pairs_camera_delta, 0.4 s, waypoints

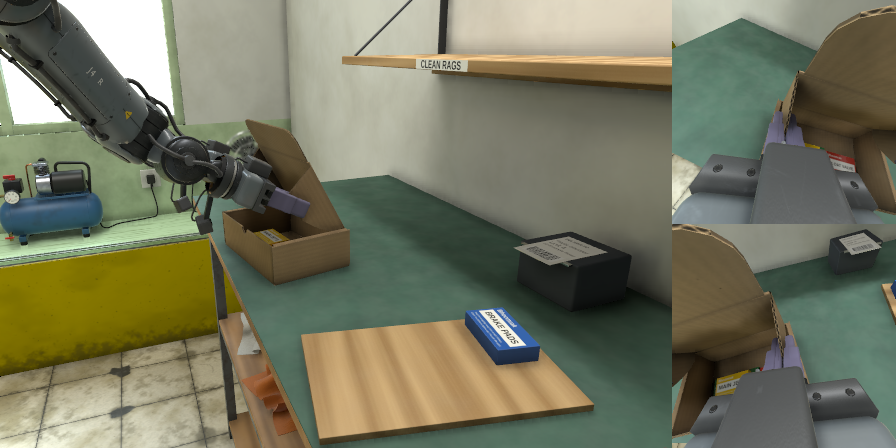R -63 -29 869, 79 31 52, 42 34 -84, 6. L -164 -83 1029, 72 27 64, 61 19 -77, 6. Base. Camera 378, -1 -95 -32

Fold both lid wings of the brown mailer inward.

R: position x=-8 y=+28 z=-1 rotation rx=+6.1 ry=+1.1 rz=-16.2 grip=-6 | L: position x=-12 y=+26 z=+5 rotation rx=+11.4 ry=+7.7 rz=-10.5 grip=-6 | base forward=+0 left=+0 turn_left=+0.0
